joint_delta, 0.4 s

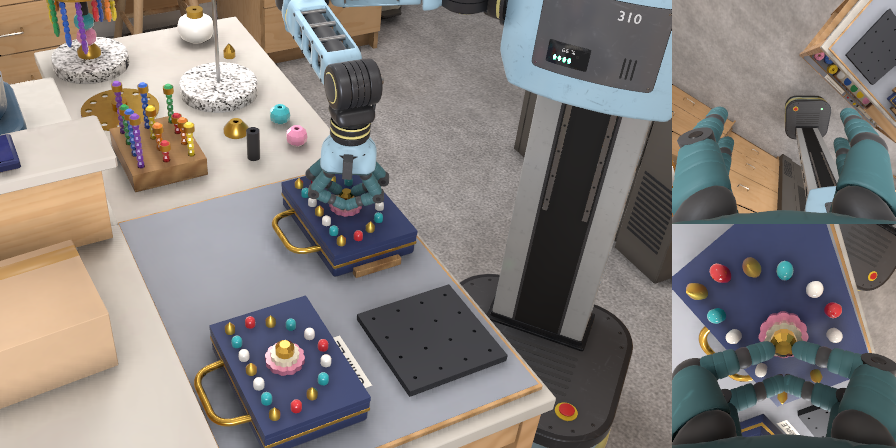R joints 85 70 -90 115 -94 87 114, 424 -286 74, 0 -1 -100, -37 93 -1, 13, tips 19 -15 108, 19 15 109, -19 4 108, -19 -5 107. L joints 145 38 -126 84 -50 98 -55, 473 234 343, 0 0 -100, 0 -100 0, 112, tips 19 66 131, 19 -66 131, -19 -66 131, -19 66 131. Torso joints 617. Base. Camera 1408 128 920, -71 -31 -64, -42 90 3

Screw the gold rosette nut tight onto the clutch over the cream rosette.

R513505485492506495676487t500515487i500477478m500481479r500519480 L500500500499500500500500 B500500500
